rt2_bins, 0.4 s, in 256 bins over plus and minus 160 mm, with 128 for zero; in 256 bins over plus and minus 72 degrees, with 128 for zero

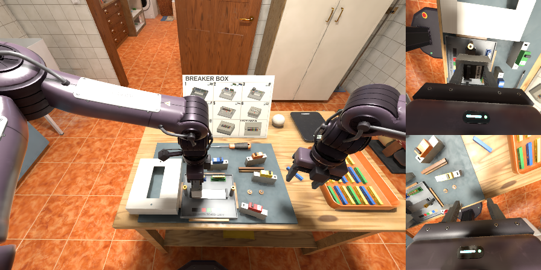R 381 -301 174, 0 1 -100, -31 -95 -1, 64. L 413 24 129, 0 0 -100, 100 2 0, 42. Base. Camera 135 -2 651, 67 1 -74, 1 -100 0

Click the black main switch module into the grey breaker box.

0 128 128 128 128 128 128 107 122 124 114 128 128 127 180 128 128 128
